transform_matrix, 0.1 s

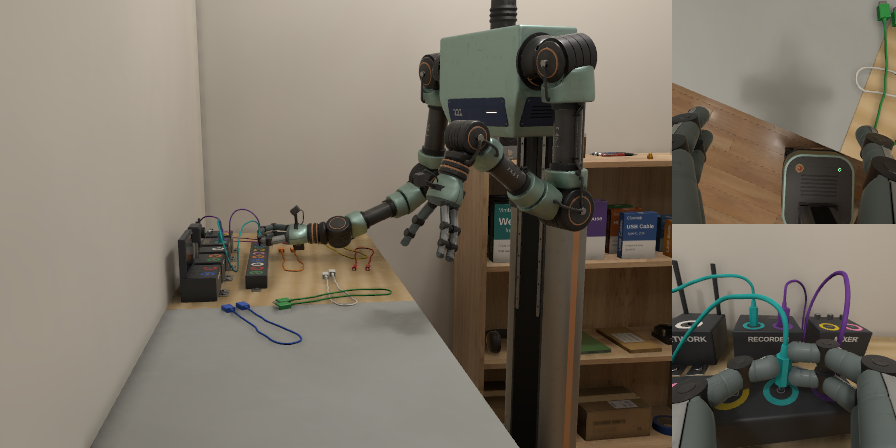R 546 -451 864, 88 -48 -6, -47 -88 12, 5, tips 0 -12 129, 12 10 130, -12 10 131. L 415 235 950, 41 0 -91, 0 -100 0, 126, tips 0 75 145, 12 -74 147, -12 -74 147. Base. Camera 1133 1369 1228, -41 -90 -17, -91 42 -1
right matrix: 0.108 -0.466 0.878 0.546 0.083 -0.876 -0.475 -0.451 0.991 0.124 -0.056 0.864; gripper: 0.005; thumb: 0.000 -0.012 0.129; index: 0.012 0.010 0.130; middle: -0.012 0.010 0.131
left matrix: 0.913 0.000 0.408 0.415 -0.001 -1.000 0.002 0.235 0.408 -0.002 -0.913 0.950; gripper: 0.126; thumb: 0.000 0.075 0.145; index: 0.012 -0.074 0.147; middle: -0.012 -0.074 0.147
base: 0.000 0.000 0.000

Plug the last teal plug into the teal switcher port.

right matrix: 0.109 -0.466 0.878 0.547 0.082 -0.876 -0.476 -0.451 0.991 0.124 -0.057 0.861; gripper: 0.000; thumb: 0.000 0.003 0.119; index: 0.012 -0.002 0.123; middle: -0.012 -0.004 0.122
left matrix: 0.913 0.000 0.409 0.415 0.000 -1.000 0.002 0.235 0.409 -0.002 -0.913 0.950
